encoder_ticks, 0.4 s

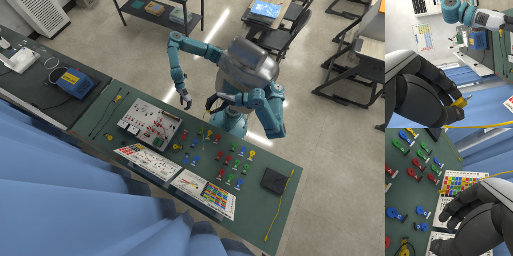R joints 131 51 -111 108 118 -49 -40, 490 -150 352, 34 -3 -94, 9 100 0, 26, tips 15 26 124, 24 67 125, 6 67 125. L joints 108 32 -42 94 90 -75 -47, 511 84 611, 80 -22 -56, 17 97 -15, 8, tips 14 -34 125, 23 -56 126, 6 -57 125. Torso joints 319. Base. Camera 848 328 1378, -25 -29 -92, -69 73 -5
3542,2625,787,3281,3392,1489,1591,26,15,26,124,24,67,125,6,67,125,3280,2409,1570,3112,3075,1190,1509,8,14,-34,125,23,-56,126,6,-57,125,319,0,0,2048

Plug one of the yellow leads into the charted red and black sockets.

3542,2625,787,3281,3392,1489,1591,26,15,26,124,24,67,125,6,67,125,3326,2314,1550,3031,3120,1138,1400,0,15,-44,122,22,-50,124,6,-54,123,319,0,0,2048
